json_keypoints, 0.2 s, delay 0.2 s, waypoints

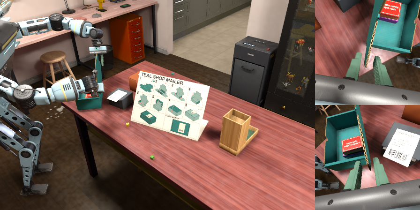R 639 -178 155, 2 72 -70, 100 -1 1, 24. L 641 148 172, -1 -43 -90, -100 0 1, 26. Base. Camera 869 -1564 1006, 7 81 -58, 99 -12 -3
{"right": {"points": [637.1, -264.5, 238.0, 617.2, -178.0, 154.3, 661.6, -178.7, 154.8]}, "left": {"points": [641.3, 199.2, 280.7, 617.5, 147.6, 172.5, 663.5, 147.5, 172.2]}, "base": [0.0, 0.0, 0.000]}

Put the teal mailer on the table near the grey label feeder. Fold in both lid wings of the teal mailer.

{"right": {"points": [637.5, -265.0, 237.9, 620.9, -178.7, 154.2, 657.3, -179.1, 154.4]}, "left": {"points": [641.5, 198.8, 281.7, 622.1, 147.6, 173.3, 660.1, 147.3, 173.3]}, "base": [0.0, -0.2, 0.000]}
